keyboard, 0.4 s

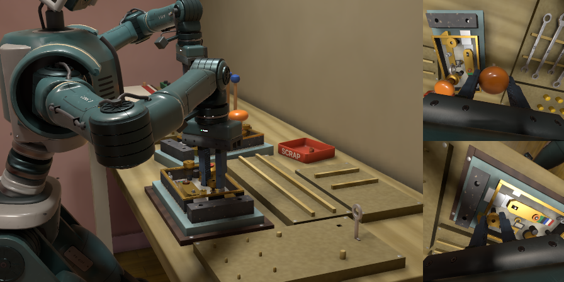R -9 399 1119, 0 100 0, -83 0 55, 23. L -65 312 1610, 0 100 0, -32 0 95, 51. Base. Camera 460, -1 27 96, 100 3 0

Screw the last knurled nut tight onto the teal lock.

R> f3 x10 L> x10
